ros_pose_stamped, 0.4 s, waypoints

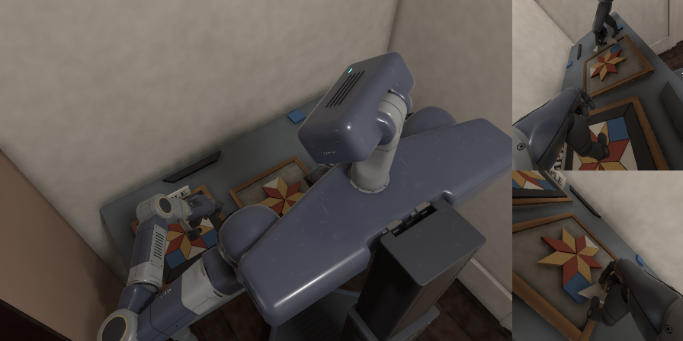R 298 -119 46, 0 1 -100, 98 19 0, 16, tips 17 25 106, 17 68 108, 6 45 63, -10 43 57, -21 41 51. L 372 223 86, 0 0 -100, -26 97 0, 33, tips 16 -14 108, 16 -80 110, 6 -43 74, -10 -40 66, -22 -39 59. Base. Camera -238 335 1133, 54 -25 -81, -52 -85 -8
right_pose: {position: {x: 0.2985, y: -0.1188, z: 0.0462}, orientation: {x: -0.636, y: -0.772, z: -0.003, w: 0.001}}
right_gripper: {position: 0.0164}
right_thumb: {thumb_x: 0.0170, thumb_y: 0.0251, thumb_z: 0.1065}
right_index: {index_x: 0.0170, index_y: 0.0684, index_z: 0.1078}
right_middle: {middle_x: 0.0061, middle_y: 0.0446, middle_z: 0.0634}
right_ring: {ring_x: -0.0097, ring_y: 0.0429, ring_z: 0.0568}
right_little: {little_x: -0.0215, little_y: 0.0415, little_z: 0.0515}
left_pose: {position: {x: 0.3719, y: 0.2234, z: 0.0865}, orientation: {x: 0.132, y: -0.991, z: 0.002, w: 0.001}}
left_gripper: {position: 0.0330}
left_thumb: {thumb_x: 0.0155, thumb_y: -0.0138, thumb_z: 0.1085}
left_index: {index_x: 0.0159, index_y: -0.0800, index_z: 0.1097}
left_middle: {middle_x: 0.0062, middle_y: -0.0435, middle_z: 0.0742}
left_ring: {ring_x: -0.0096, ring_y: -0.0402, ring_z: 0.0657}
left_little: {little_x: -0.0216, little_y: -0.0394, little_z: 0.0591}
base: {forward: 0.0000, left: 0.0000, turn_left: 0.000}

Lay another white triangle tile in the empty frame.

right_pose: {position: {x: 0.2830, y: -0.0387, z: 0.0387}, orientation: {x: -0.693, y: -0.721, z: 0.001, w: 0.000}}
right_gripper: {position: 0.0015}
right_thumb: {thumb_x: 0.0171, thumb_y: 0.0331, thumb_z: 0.1034}
right_index: {index_x: 0.0181, index_y: 0.0610, index_z: 0.1048}
right_middle: {middle_x: 0.0061, middle_y: 0.0445, middle_z: 0.0637}
right_ring: {ring_x: -0.0107, ring_y: 0.0429, ring_z: 0.0559}
right_little: {little_x: -0.0213, little_y: 0.0415, little_z: 0.0516}
left_pose: {position: {x: 0.3716, y: 0.2240, z: 0.0862}, orientation: {x: 0.132, y: -0.991, z: 0.002, w: 0.001}}
left_gripper: {position: 0.0331}
left_thumb: {thumb_x: 0.0155, thumb_y: -0.0137, thumb_z: 0.1085}
left_index: {index_x: 0.0159, index_y: -0.0802, index_z: 0.1097}
left_middle: {middle_x: 0.0062, middle_y: -0.0437, middle_z: 0.0737}
left_ring: {ring_x: -0.0096, ring_y: -0.0402, ring_z: 0.0658}
left_little: {little_x: -0.0214, little_y: -0.0393, little_z: 0.0591}
base: {forward: 0.0001, left: 0.0000, turn_left: 0.000}
